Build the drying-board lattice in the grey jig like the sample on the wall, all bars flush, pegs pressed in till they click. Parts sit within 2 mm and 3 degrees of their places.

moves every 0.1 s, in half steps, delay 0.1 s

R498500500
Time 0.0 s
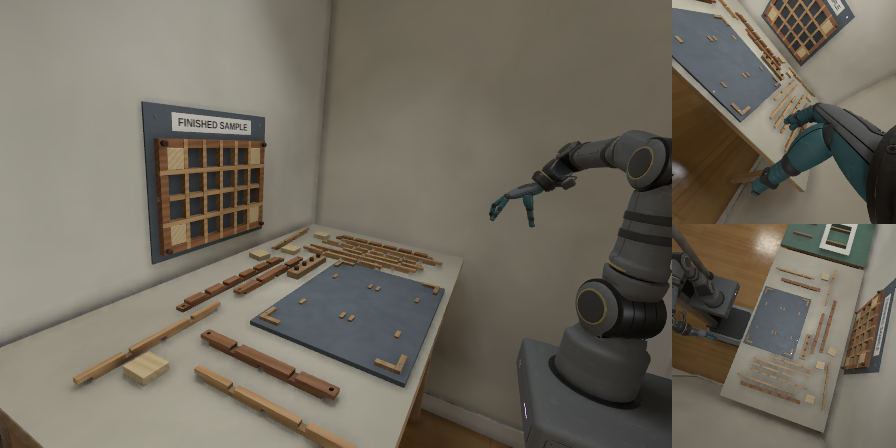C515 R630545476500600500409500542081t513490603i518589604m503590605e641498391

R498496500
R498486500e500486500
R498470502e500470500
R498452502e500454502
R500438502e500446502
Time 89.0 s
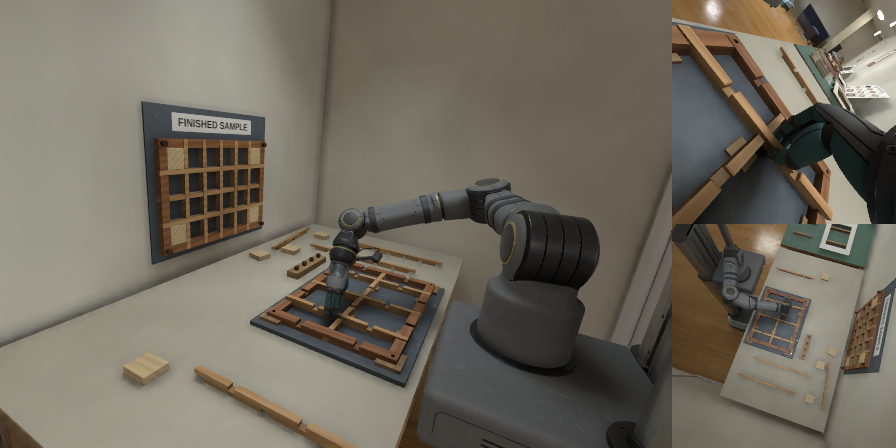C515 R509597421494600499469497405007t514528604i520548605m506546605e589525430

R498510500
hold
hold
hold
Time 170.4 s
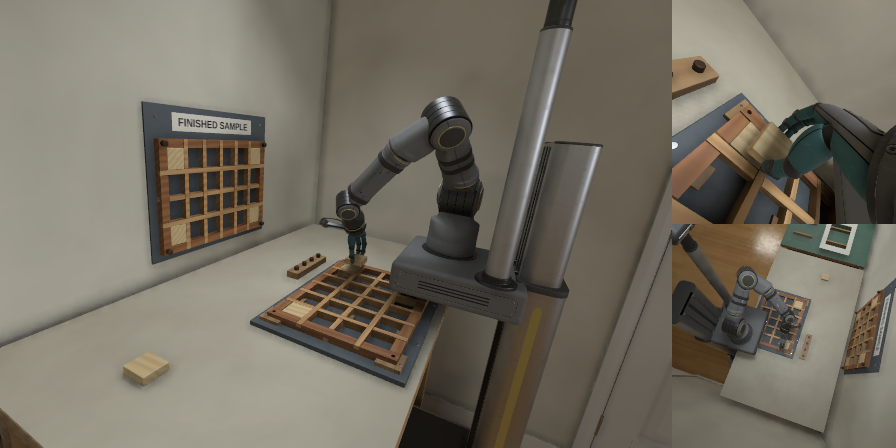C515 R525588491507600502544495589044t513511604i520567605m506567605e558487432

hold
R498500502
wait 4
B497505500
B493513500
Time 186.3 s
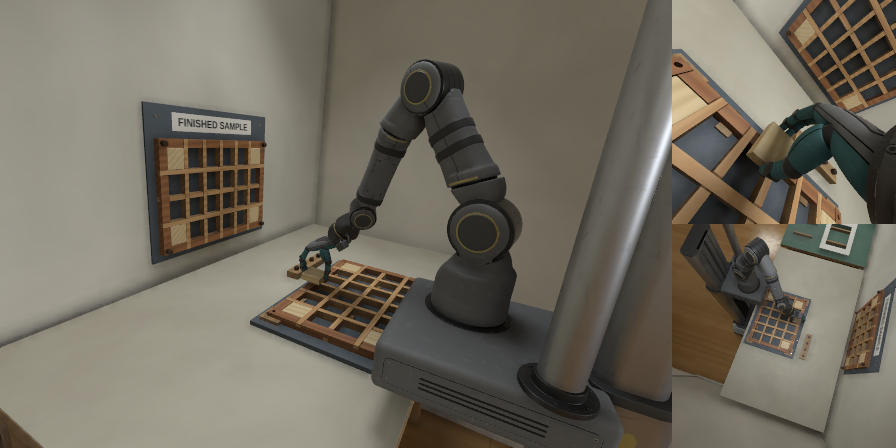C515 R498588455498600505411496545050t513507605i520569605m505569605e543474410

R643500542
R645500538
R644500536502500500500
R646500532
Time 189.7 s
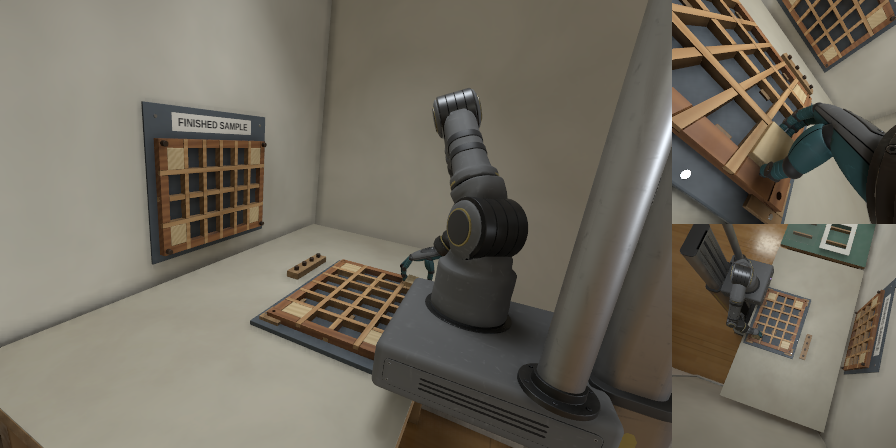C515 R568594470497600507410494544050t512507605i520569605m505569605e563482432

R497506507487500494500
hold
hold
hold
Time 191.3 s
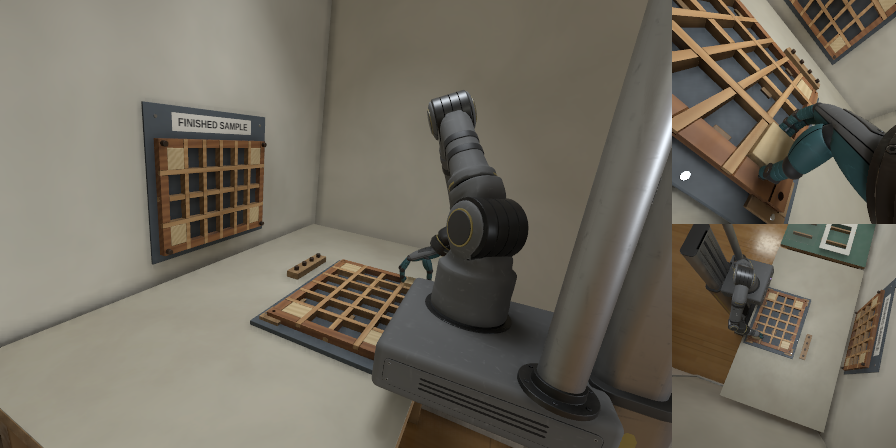C515 R568595471500600498411501545054t512504605i520571605m505571605e560483433

R489476506500504500500t500497500i500504500m500505500
R473462512500510500500t500502500i500497500m500497500
R443462524500524500500t500509500i500490500m500489500
R411472539500536500500t500511500i500488500m500488500
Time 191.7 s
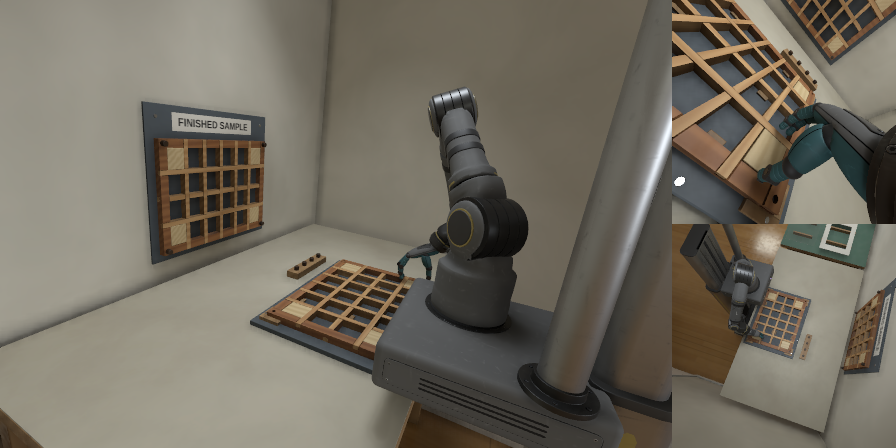C515 R566592472500600498411501547060t512502605i520574605m505575605e560481430

R390484548500546500500t500510500i500489500m500489500
R382492551500550500500t500510500i500495500m500495500
R384496551502552500500t500500499i500499500m500499500
R388498550502552500500t501505499i500496499m500496499
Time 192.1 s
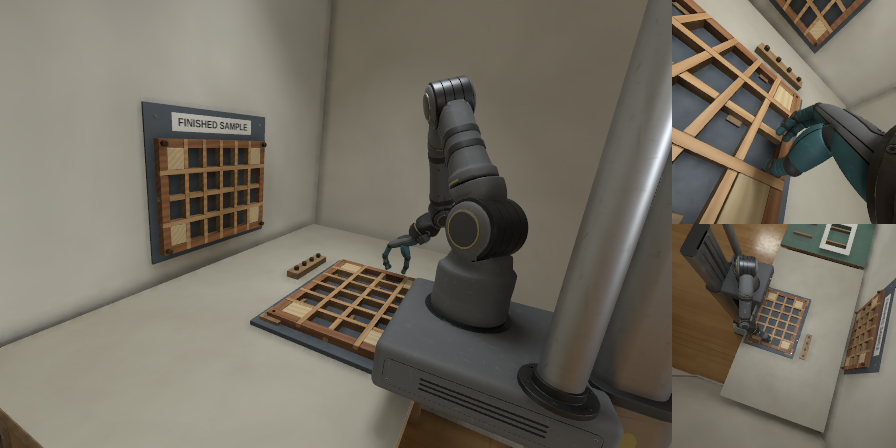C515 R551589478500600498424502565035t512514605i520561605m505561605e555478424

R392500548502552500500t500503500i500499500m500499500
R395500545502552500500t500504500i500498500m500498500
R397500543502552500500t501510498i499495499m500496499
R401500542502552500500t500501500i500499500m500499500
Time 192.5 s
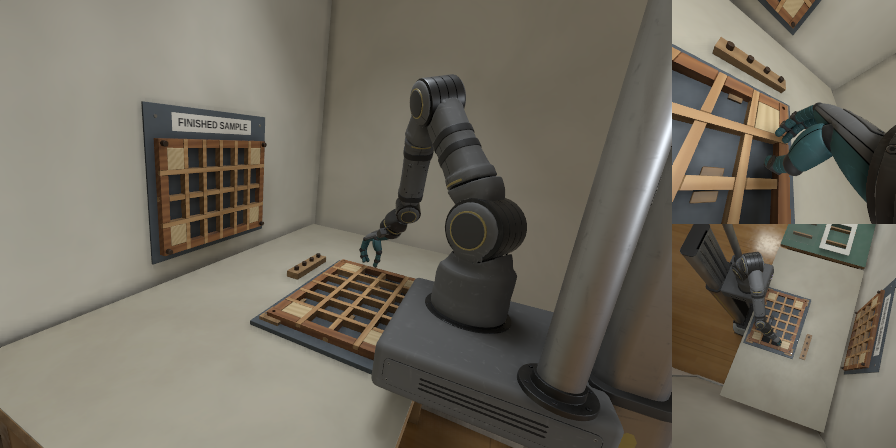C515 R534589486500600498446501584029t513518604i520559605m505559605e548478421

R405500542500550500500i500502500m500501500
R409500539500550500500
R415500538500552500500
R416498536502552500500
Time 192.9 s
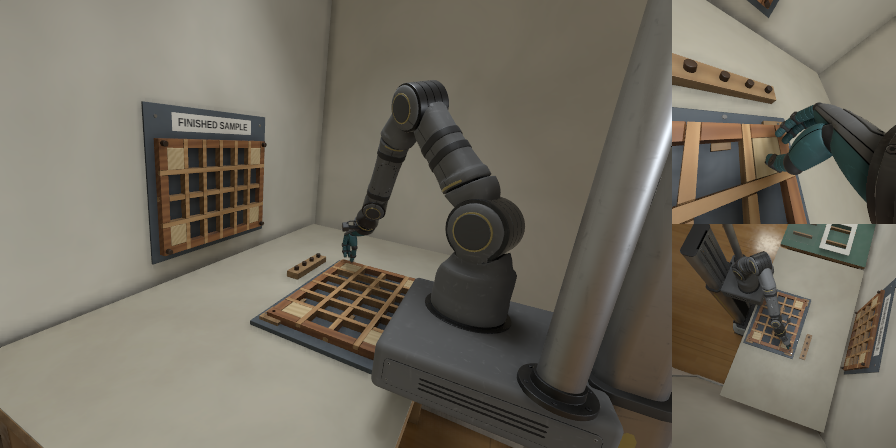C515 R518589493500600498471501596027t513520604i520559605m505559605e539482420

R422498533502552500500
R424498531502550500500
R429500528502550500500
R433500528502550500500
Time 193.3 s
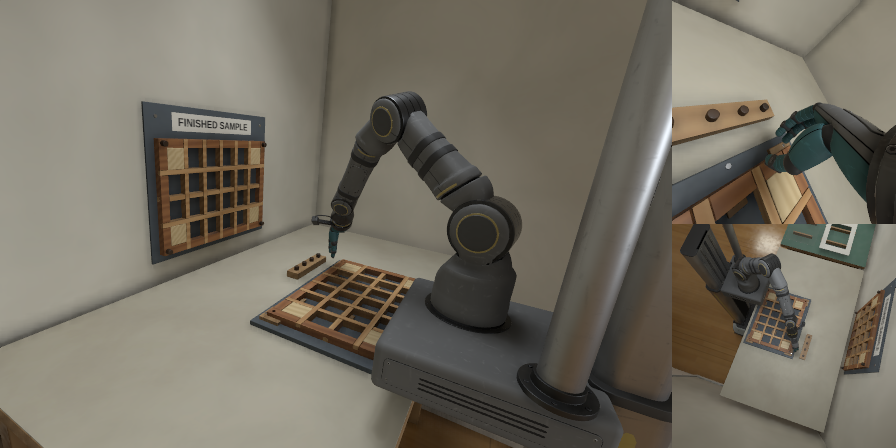C515 R506589499500600499500501600028t513519604i520560605m505559605e530488420

R437500527502552500500
R443500524502550500500
R452500519500544500500
R462500514500534500500
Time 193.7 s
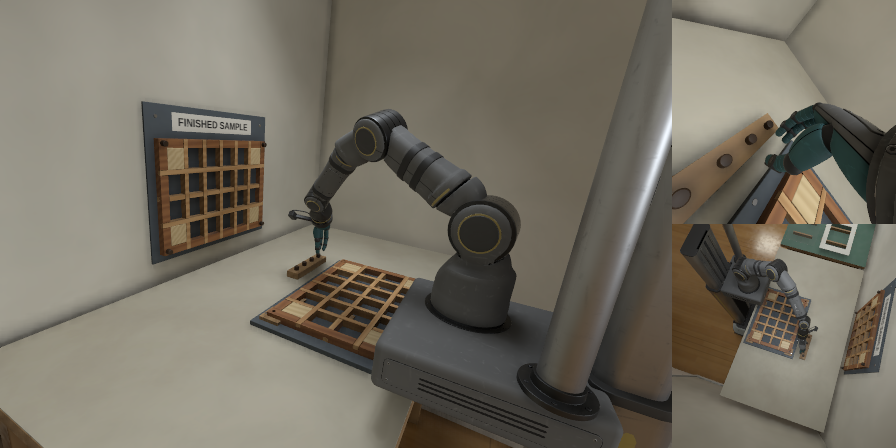C515 R495589503500600500529500596028t513519604i520560605m505559605e523498421

R475504510500524500500
R487506506
R494506503
hold
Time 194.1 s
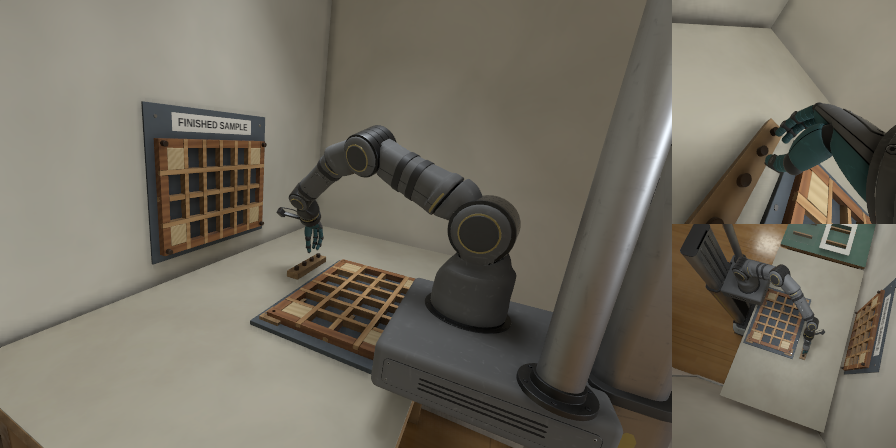C515 R490589505500600500544500590028t513519604i520560605m505559605e520505423

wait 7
R502500500
hold
hold
hold
R502520502t500501500i500498500m500499500
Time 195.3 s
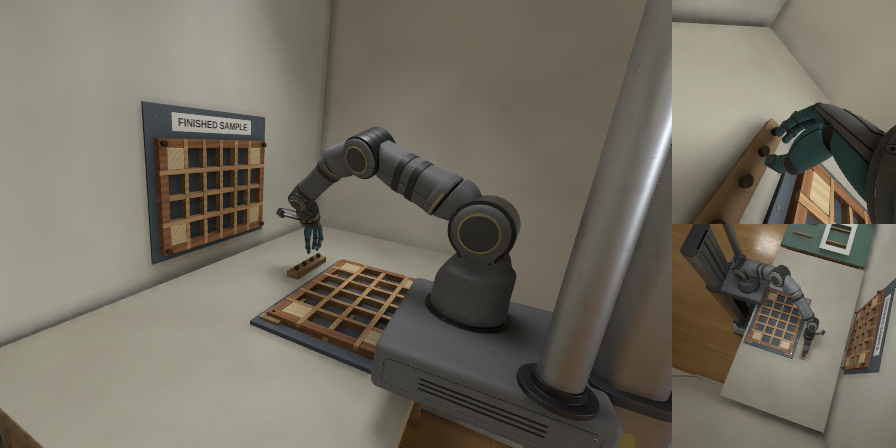C515 R490590505500600500544500590028t513519604i520560605m505559605e519505423

R502540502t500504500i500499500
R502548502500502500500t500502500
R502540502t500505500i500496500m500496500
Rt500504500
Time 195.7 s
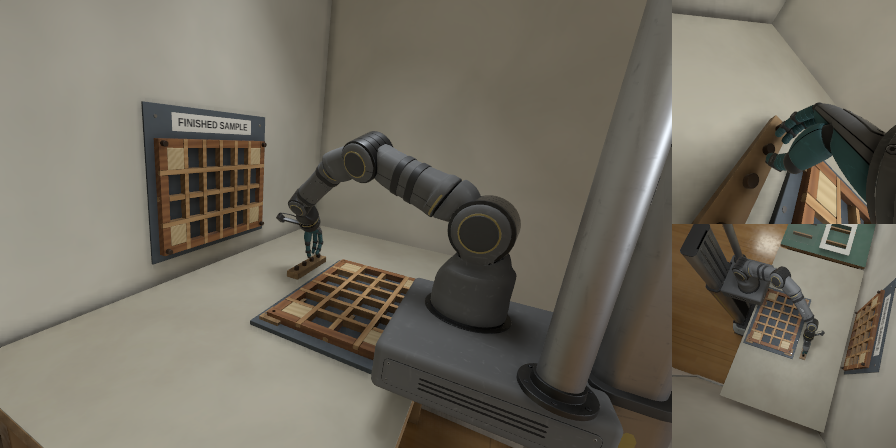C515 R490595505500600500544500590024t513521604i520559605m505558605e519508424

R502512500t500504500i500496500m500496500
Rt500504500i500496500m500496500
Rt500504500i500496500m500496500
Rt500504500i500496500m500496500
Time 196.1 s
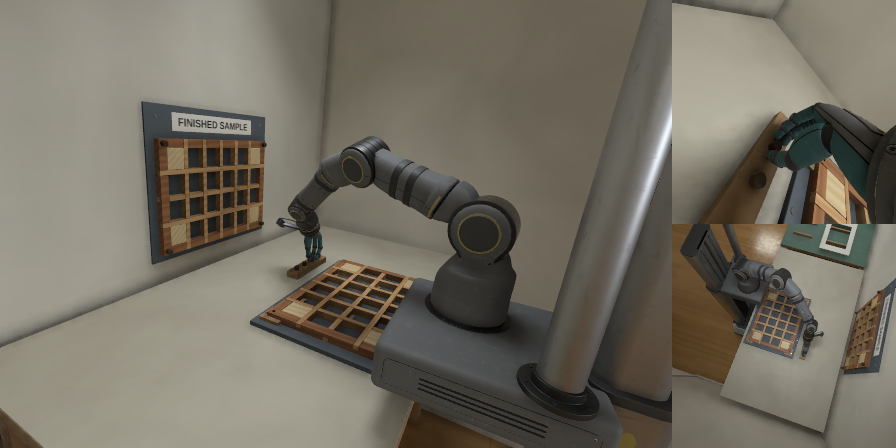C515 R490598505500600500545500589015t513526604i520554605m505554605e518510424

Rt500504500i500496500m500496500
Rt500502499i500499500m501500500
Rt501508497i499497499m500498499
Rt501515494i499494497m500495497
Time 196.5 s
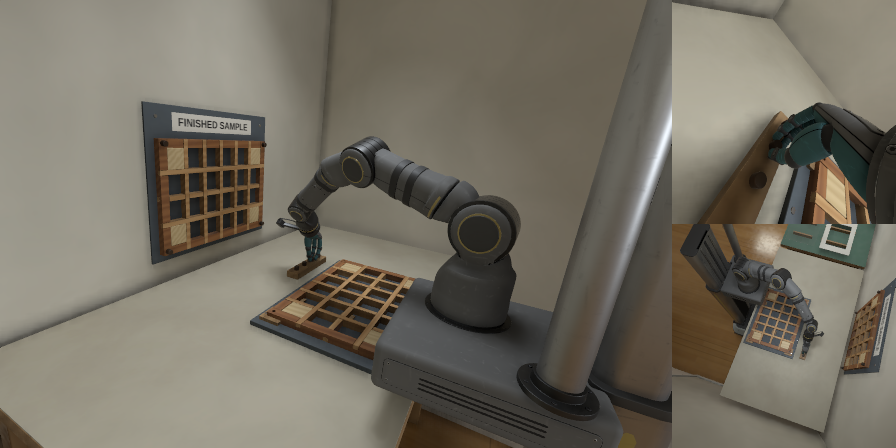C515 R490598505500600500545500589010t513528605i520551606m505550605e518510424

Rt502516494i499492497m499493497
R500486502i499491497e508488503
R502462502t501509497i499494498m500496498
R520442501
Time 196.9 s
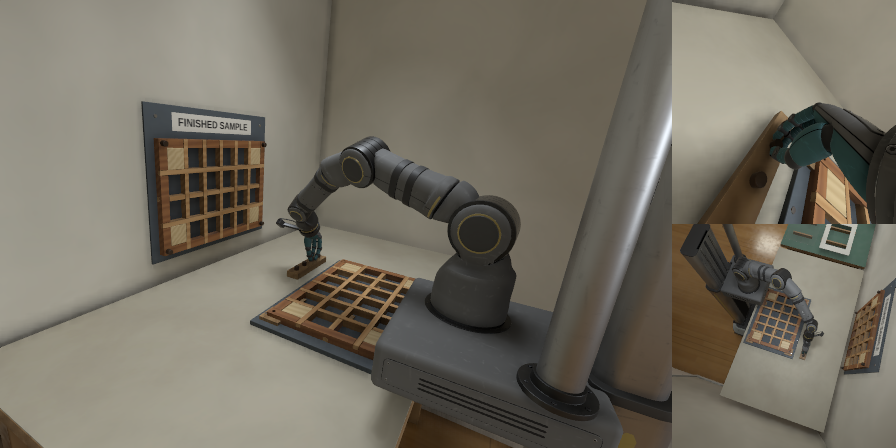C515 R490597505500600500545500589006t513531603i521551605m505549604e518510424

R555436500m500497499
R591446501
R615466502500498500500t501510497i498493498
R617484502t501512496m500495498
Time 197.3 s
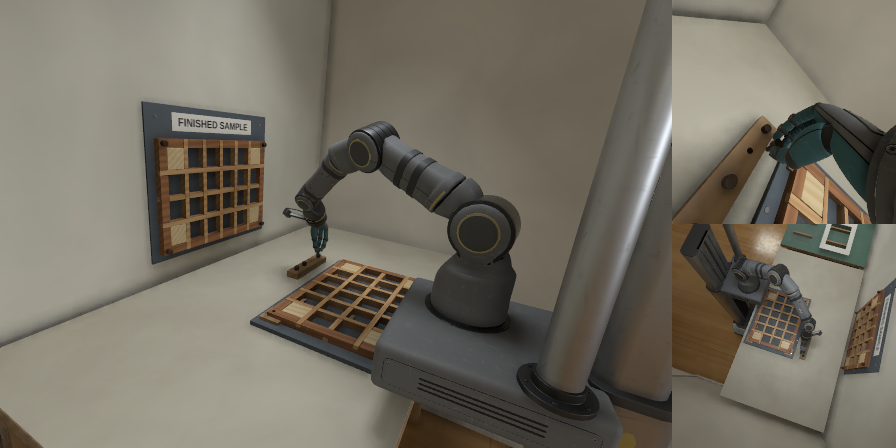C515 R497588506500600500545500589007t513531604i521551605m505549604e522501423

R605494499t501513495i498492497
R577502499500500498500t501514495i498491497m500494497
R548508499
R524508501
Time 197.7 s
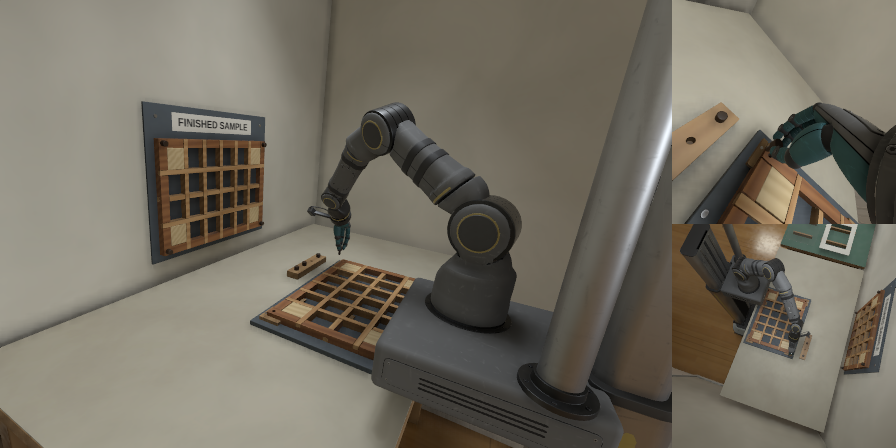C515 R514586506499600500544500590007t513531604i520551605m505549604e527493422

R510506501t501508498i499493498m500497499
hold
Rt501509497
hold
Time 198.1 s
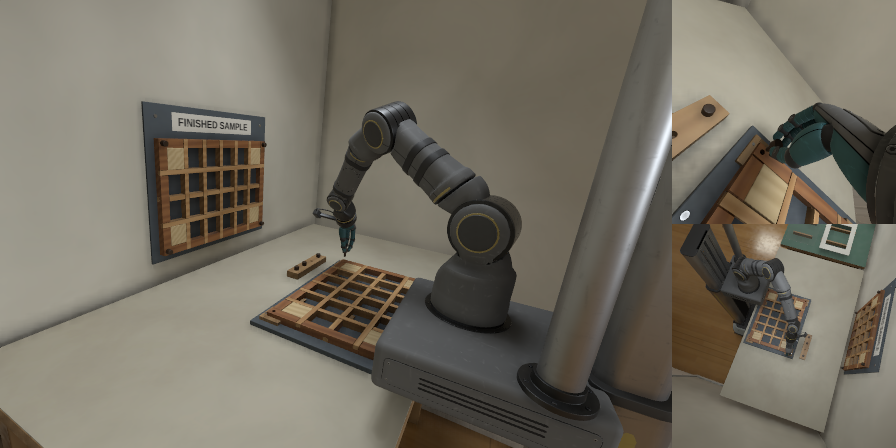C515 R517588506500600500544500590007t513530604i520551605m505549604e527492422

hold
hold
hold
R497510496506500497500
R495516495511500494500
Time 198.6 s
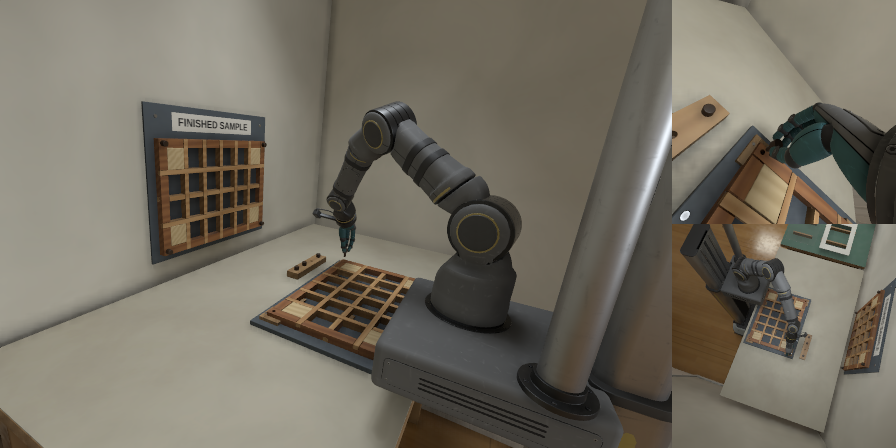C515 R517588506500600500544500590007t513530604i520551605m505549605e527492422

R497518494
R500514498508500497500
R504512501
R504510501
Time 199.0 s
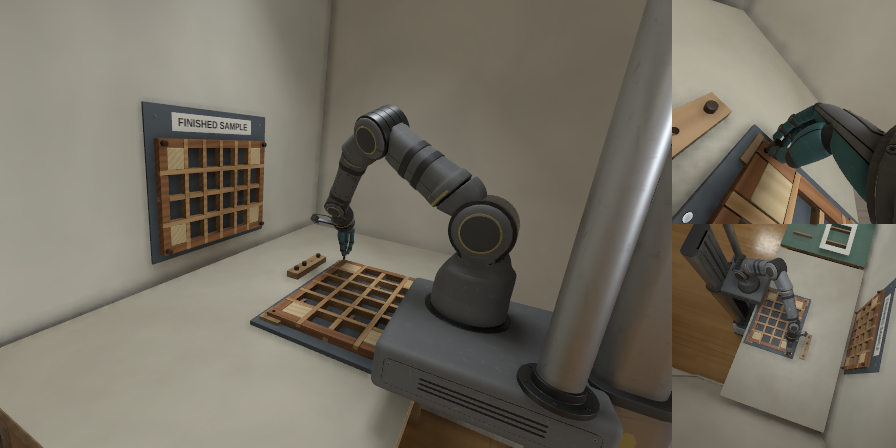C515 R517590505502600505544494589007t513530604i520551605m505549605e523495420

R502508502
hold
R500502500
hold
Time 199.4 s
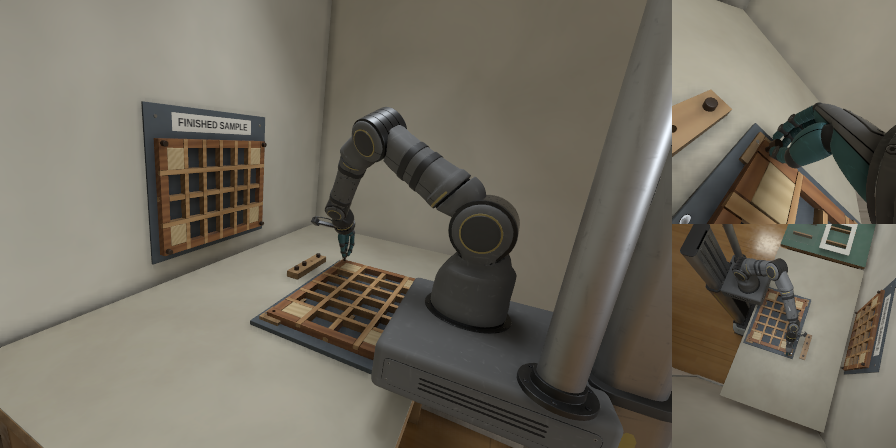C515 R517592505503600506544494589007t513530604i520551605m505549605e523496420

hold
R500504500
R500508498
R500510498
R500512498
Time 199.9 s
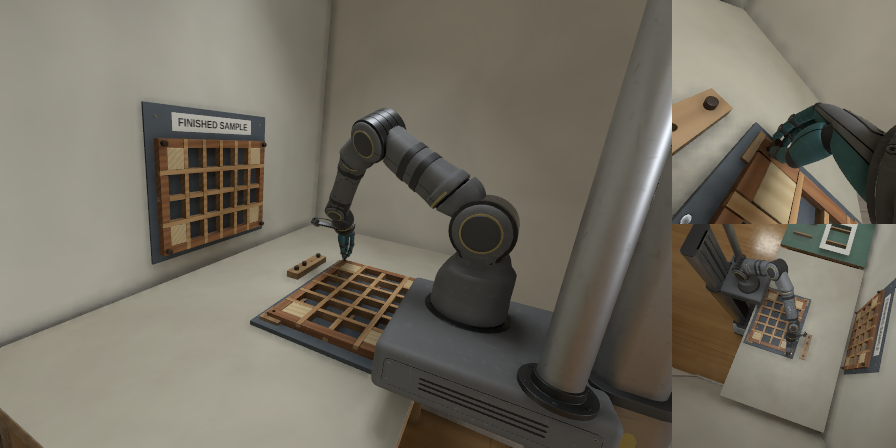C515 R517592505503600506544494589007t513530604i520551605m505549605e522496420

R498512500i499492497
R498514500t501511496m500496498
Rt501513495i498491496m500495497
R500508500t501511496i498493497m500496498
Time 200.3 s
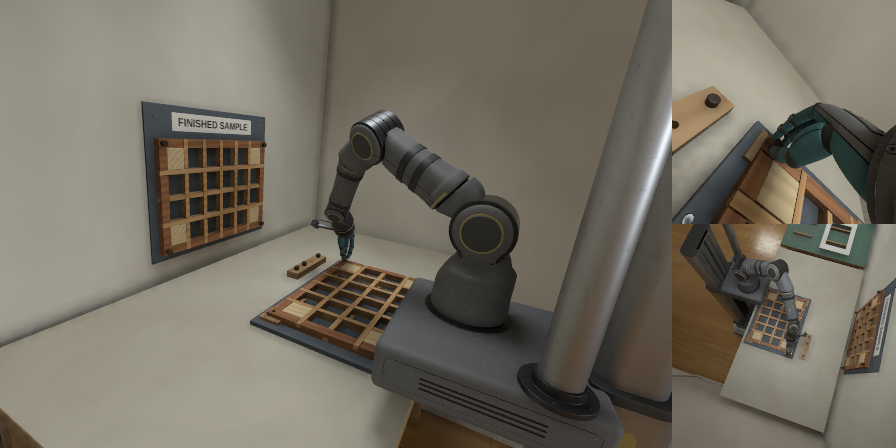C515 R517594505503600506544493589007t513531604i521551605m505549604e522498420

Rt500503499i499498500m500499500
R500504500t500499500i500500501m500500501
R500500500t500498500i500501500m500501500
R500494500t500498500i500501500m500502500
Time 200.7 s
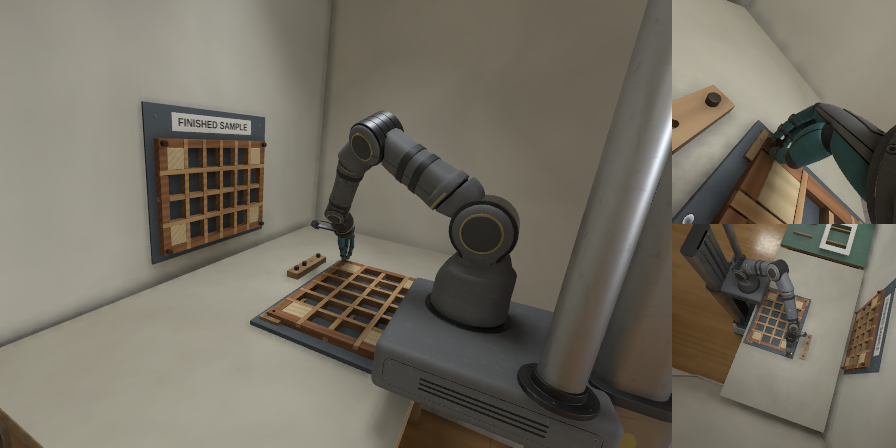C515 R517594505503600506544493589009t513530604i520552606m505550605e522498420

R500478500t500497500i500502500m500503500
R500466502498500500500t500496500i500504500m500505500
R506466513492500503500m500503500
R509474523489500506500t500497500i500501499m500502500
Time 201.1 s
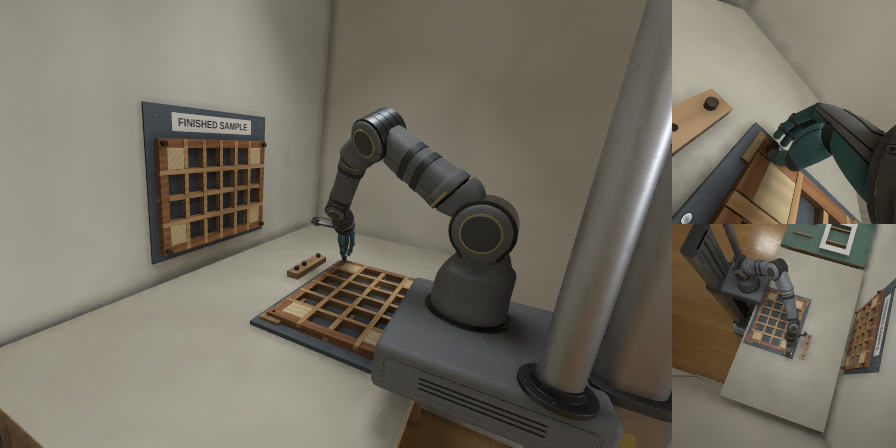C515 R517591505502600505544494589016t513526604i520555605m505554605e523496420

R512488527489500506500m500501501
R509498523t500498500i499500500
R508510515m500501500
R503516508t500499501i500501501
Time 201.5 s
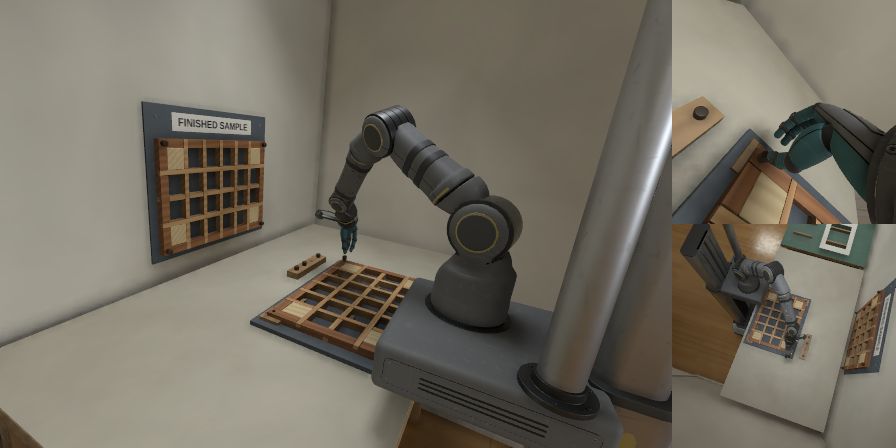C515 R519589509500600500544500590019t513523604i520556605m505555605e528494424

R501522504
R500524500
R502526500
R502532500
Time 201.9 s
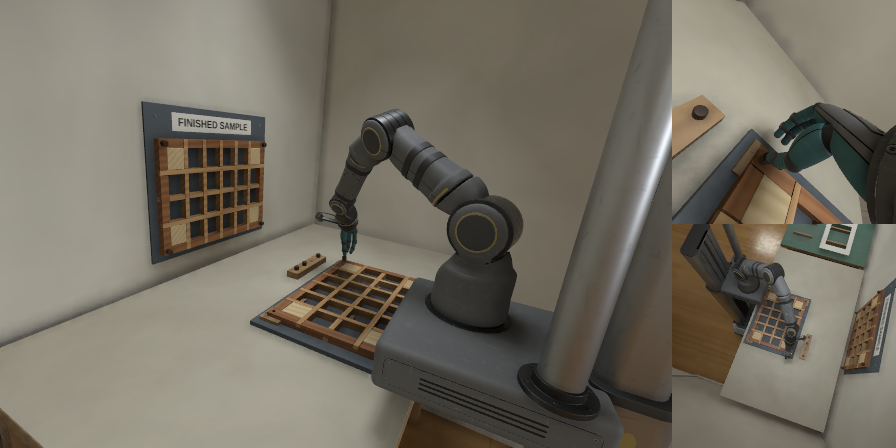C515 R519591509499600500544500590021t513522605i520557606m505556605e528496426

hold
R500522500
hold
hold
R500508500
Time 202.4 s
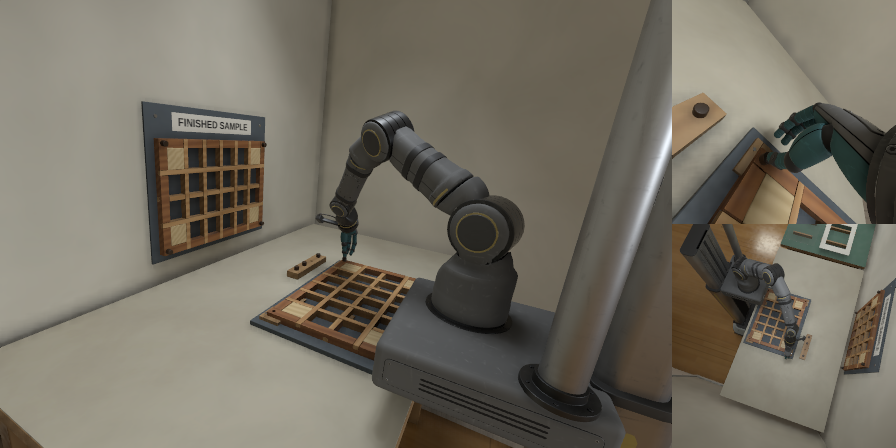C515 R519593509499600500544501590021t512523604i520557606m505556605e527497426

R498494500t501499500
R480480505
R457470510t501496500i500502499m500503500
R420472519t500496500i500503499m500504500
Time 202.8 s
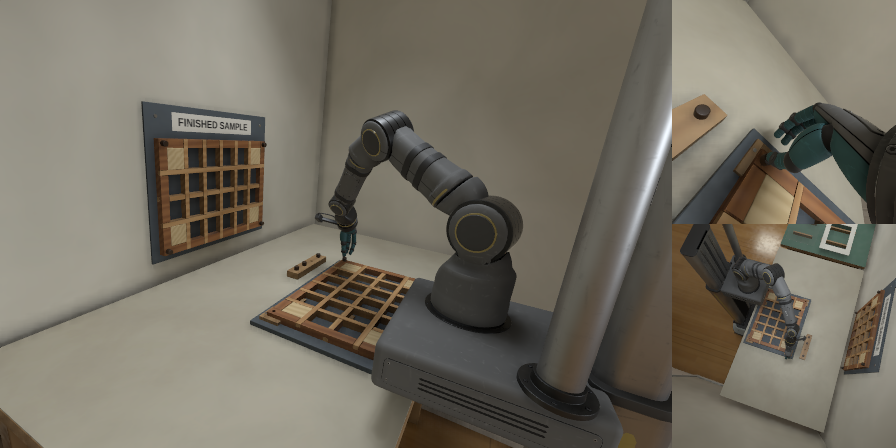C515 R518591510499600499544501590021t513522604i520557606m505556605e528496426

R392482525i500503500
R387494528
R402500524
R434506515
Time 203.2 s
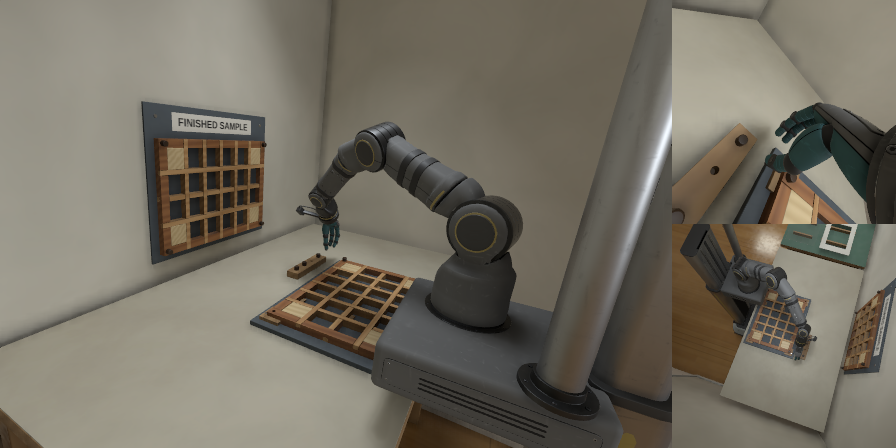C515 R502588514500600500544500590028t513519604i520560605m505560605e525502427

R461508508
R482508505
hold
hold
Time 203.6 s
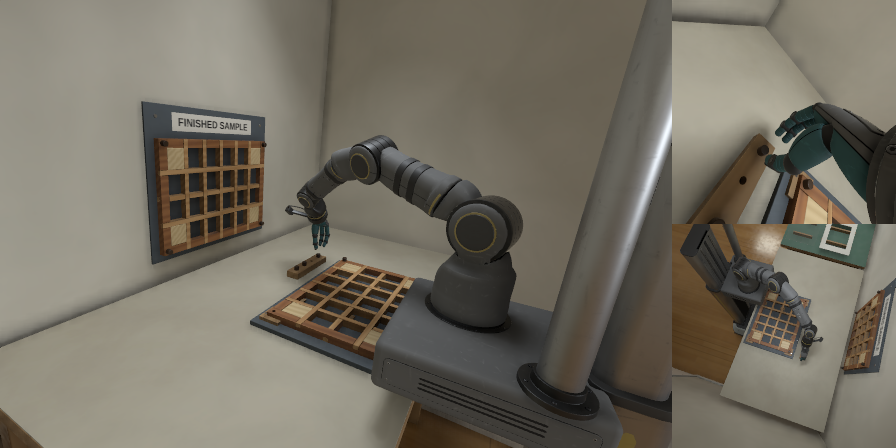C515 R495590515500600500544500590028t513519604i520560605m505560605e523509430

hold
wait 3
R500520500t500502500i500498500
R500540502t500507499i499496499m500497499
R500548502t500505500i500495500m500496500
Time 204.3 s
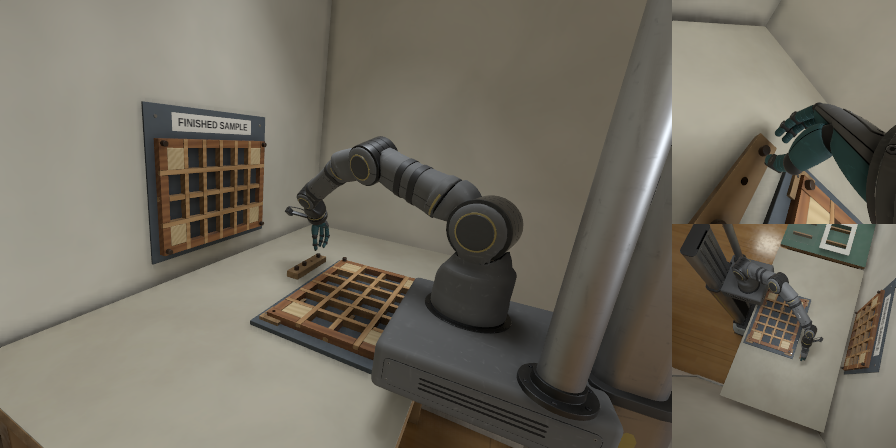C515 R495591515500600500544500590027t513520604i520559605m505560605e523510430

R500540502t500504500i500495500
R500524500t500503501m500497501
Ri500495500m500496500
Rt500504500i500495500m500495500
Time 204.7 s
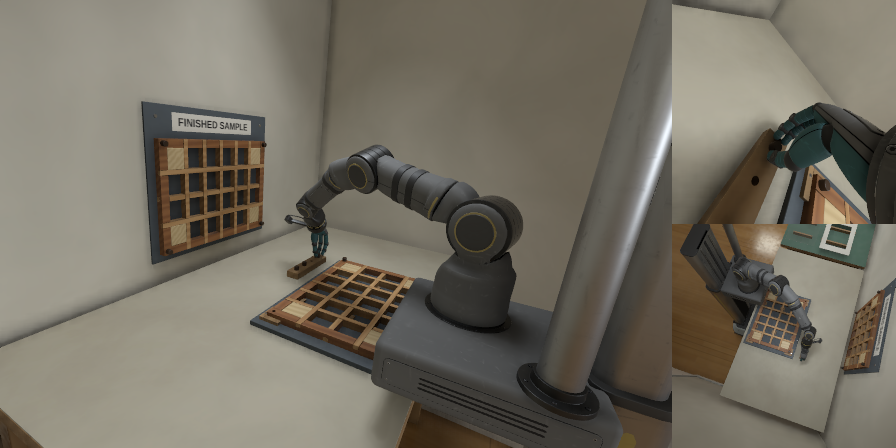C515 R495597516500600500544500590017t513525605i520553605m505555605e522514431

Rt500506500i500495500m500495500
Rm500495500
Rt500503499m500499500
Rt500509496i499496498m500498498
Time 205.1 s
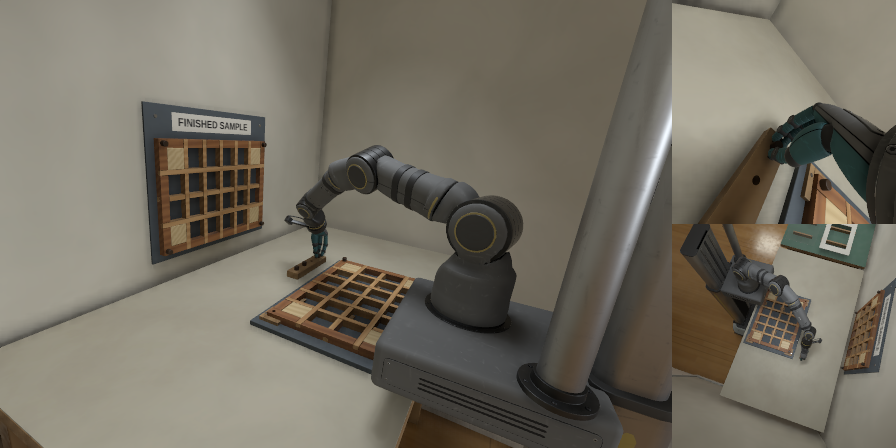C515 R495598515500600500544500590009t513528605i520549606m505551606e522514431

Rt500511496i499495498m500497498
Rt501511496m500496498
Ri499494498m500495498
R502484500t502512496i498493498m500493497
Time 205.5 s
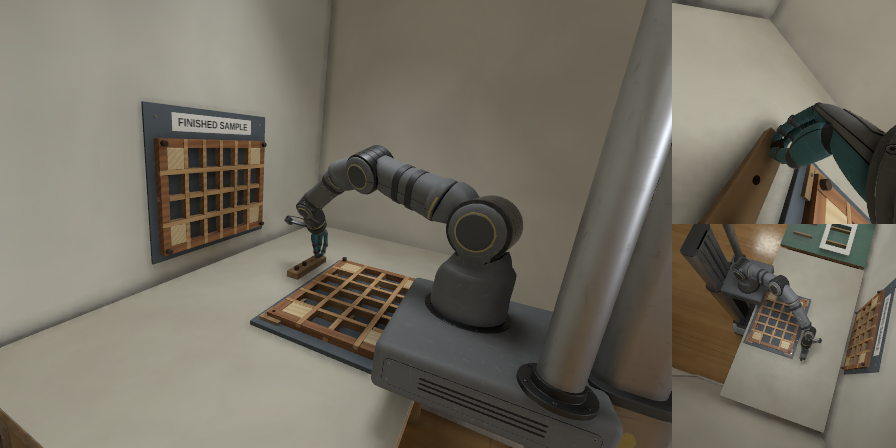C515 R495598515500600500544500590007t513530604i520549605m505551605e522514431

R502460500500502500500e510472499
R521438491500508500500
R551430477500518500500
R583438460500528500500
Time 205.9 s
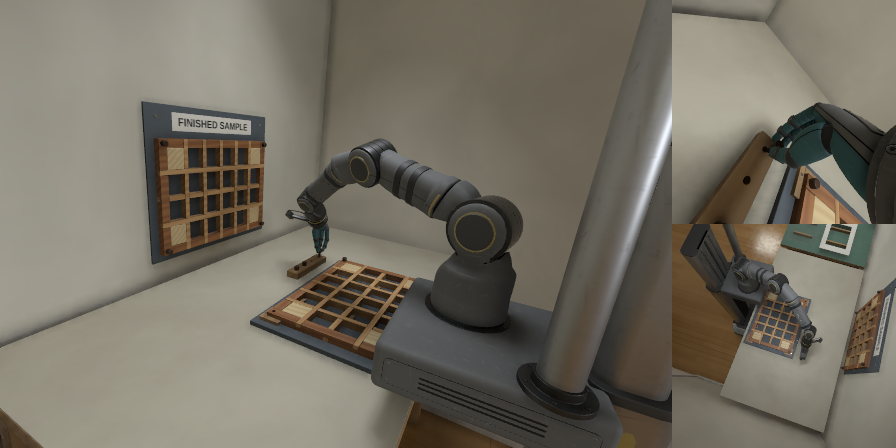C515 R497592515500600500546500589007t513530604i520548605m505551605e523511430

R606458449500538500500t501514495i499492497
R619476443500542498500t502515495m499492497
R625490440500544498500t502516494
R627496440500546498500
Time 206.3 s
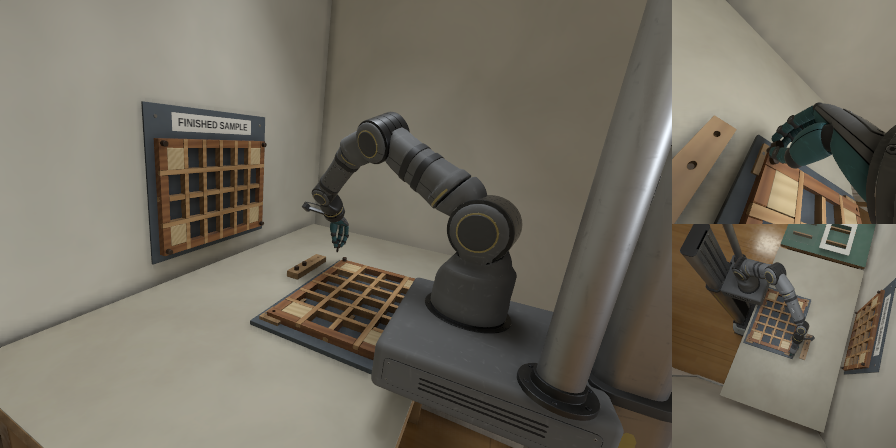C515 R513585507500600500563500578006t513530604i521548605m505550605e525497424

R627500440498546498500i498492497m500492496
R627500438498546498500
R627500438498546498500
R627500438500546500500
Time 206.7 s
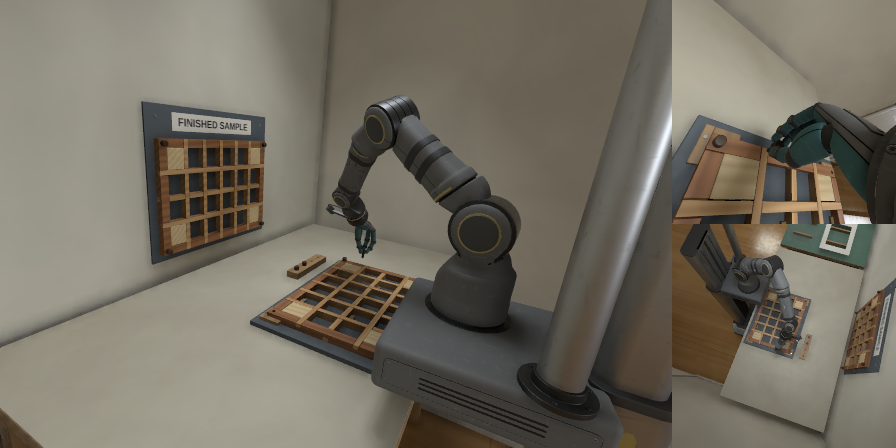C515 R533585497500600500580500560006t513531604i521548605m505550605e528490420

R627500440500544500500e529468492
R627500440500544500500
R627500440498544498500
R625502440498544498500
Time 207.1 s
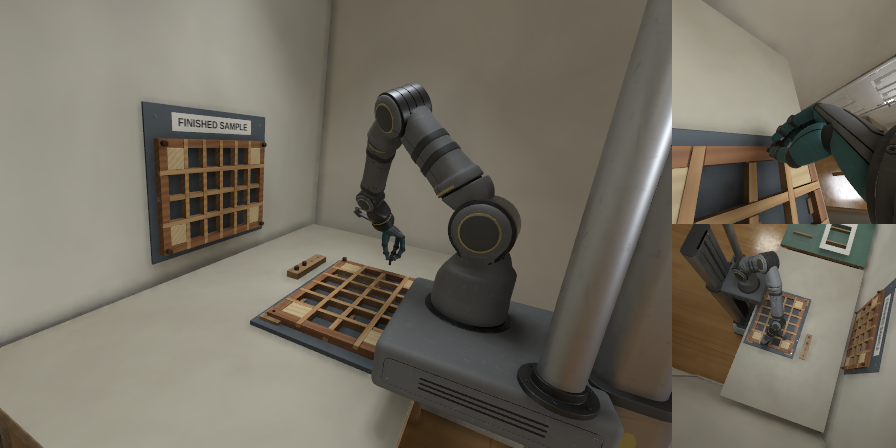C515 R554585487500600500592500539006t513531604i521548605m505550605e532484417

R625502440498546498500
R615506443500542498500
R596508452500536498500t502510497i498494498m500494498
R570512466500526498500
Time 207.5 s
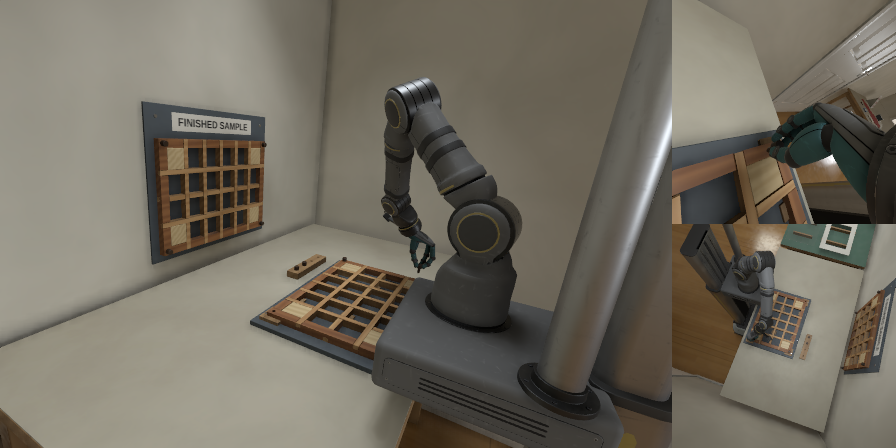C515 R573585478500600500599500515006t513531604i521548605m505550605e536482418

R544514480
R523512489500508500500
R508508497
hold
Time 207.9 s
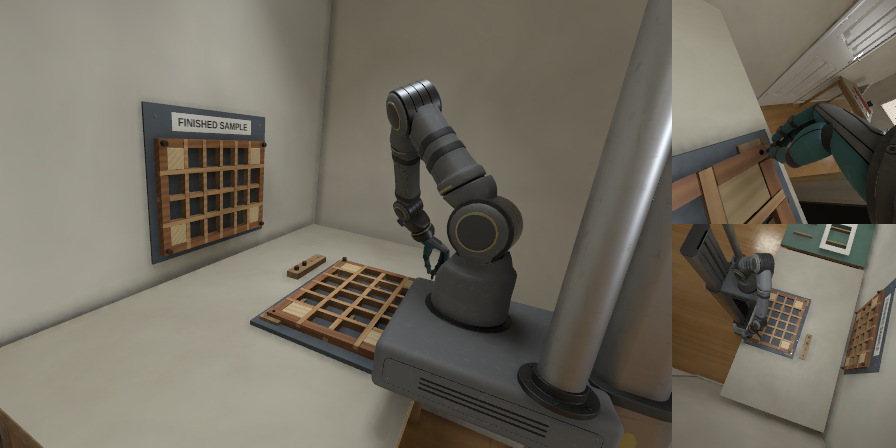C515 R581587474500600500600500506007t513530604i520548605m505550605e537482420

hold
R500500500
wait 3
R497508505497500494500
R493516507495498491500
